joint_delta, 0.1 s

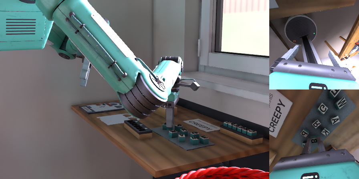R joints 29 31 -45 97 -139 96 92, 543 -209 43, 1 1 -100, -77 -64 -1, 23. L joints 54 17 -80 123 81 -90 74, 274 -56 209, -39 -21 -89, -38 -85 37, 110. Torso joints 726. Camera -212 -1104 393, 55 82 -19, 83 -56 -1

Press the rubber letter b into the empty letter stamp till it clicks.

R511514500537522528450477 L500500499500499500500500
